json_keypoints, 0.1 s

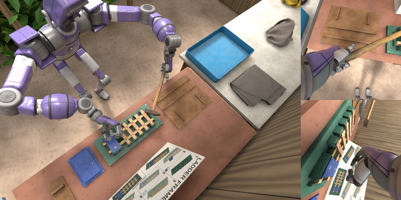R 686 -226 898, 75 -52 -40, 58 82 1, 4, tips 17 33 106, 18 61 108, 6 43 74, -10 40 66. L 570 240 880, -44 -54 -72, -71 -28 64, 0, tips 64 -97 78, 22 -39 63, 6 -41 53, -12 -40 47. Base. Camera 890 -285 1770, -23 36 -90, 74 67 8
{"right": {"points": [595.8, -163.3, 946.1, 679.0, -236.1, 897.7, 693.0, -216.2, 898.0], "thumb": [17.4, 33.0, 106.3], "index": [18.1, 61.2, 107.8], "middle": [6.5, 43.4, 74.4], "ring": [-9.8, 40.3, 65.7]}, "left": {"points": [622.3, 304.2, 966.3, 562.9, 236.9, 886.0, 577.2, 242.6, 873.2], "thumb": [64.0, -96.8, 78.3], "index": [22.3, -38.7, 63.2], "middle": [5.7, -41.3, 52.5], "ring": [-12.0, -40.5, 47.1]}, "base": [0.0, 0.0, 0.000]}

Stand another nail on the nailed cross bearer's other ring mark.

{"right": {"points": [574.1, -202.2, 940.0, 654.2, -278.2, 891.6, 669.2, -258.6, 891.9], "thumb": [17.4, 32.4, 106.6], "index": [18.1, 61.4, 108.0], "middle": [6.4, 43.5, 74.8], "ring": [-9.8, 39.9, 65.4]}, "left": {"points": [621.5, 305.5, 967.2, 563.1, 237.0, 887.1, 577.5, 242.5, 874.4], "thumb": [64.5, -96.0, 79.3], "index": [22.4, -39.3, 58.5], "middle": [5.1, -44.7, 52.2], "ring": [-12.2, -42.1, 46.3]}}
